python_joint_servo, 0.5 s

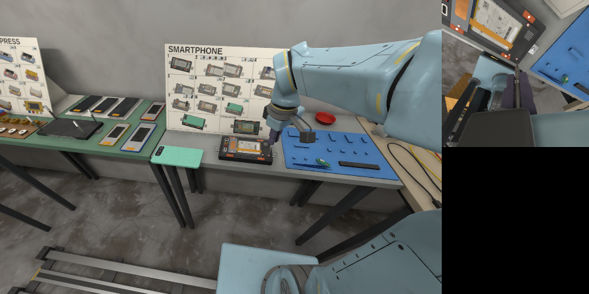R joints -8 -3 8 111 -25 86 -54, 382 96 101, 0 -1 -100, 71 -71 1, 7. Torso joints 258. Base. Head 8 46. Camera 20 196 427, 69 10 -72, 14 -99 0
arm.servo_j([-0.141, -0.057, 0.143, 1.939, -0.432, 1.494, -0.934])
arm.gripper.move(0.007)
torso.move(0.258)
base.move(0.000, 0.000, 0.000)
head.move(0.141, 0.802)

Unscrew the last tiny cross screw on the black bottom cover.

arm.servo_j([-0.107, -0.049, 0.178, 1.931, -0.433, 1.494, 0.030])
arm.gripper.move(0.000)
